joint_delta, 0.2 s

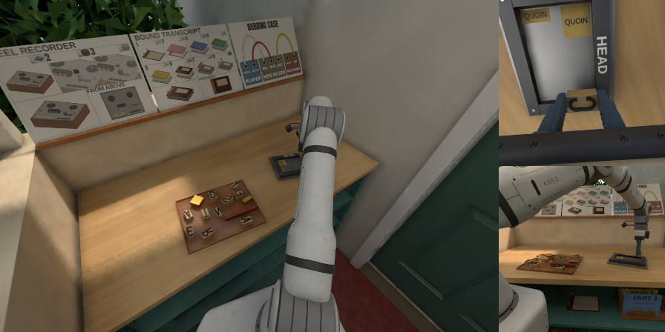R joints 32 56 61 0 63 -114, 655 -374 63, 1 0 -100, 99 -13 1, 41. Torso joints 518. Base. Camera 3 122 695, 69 -24 -68, -33 -94 0

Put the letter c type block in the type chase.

R500507501500491500494 B500500500
